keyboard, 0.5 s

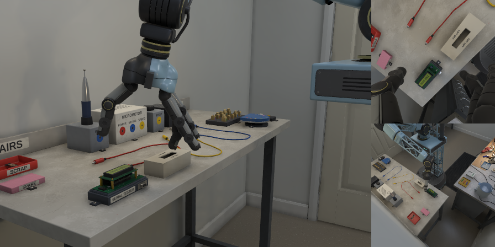R -100 191 796, -21 97 12, 98 20 6, 133, tips 0 -79 176, 30 124 157, 0 77 178, -30 122 159. Base. Camera 306, 0 21 98, 100 -1 0

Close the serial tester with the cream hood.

> d20 r2 w31 i9 q18 j3 z13 thumb 0 -2 0 middle 0 2 0
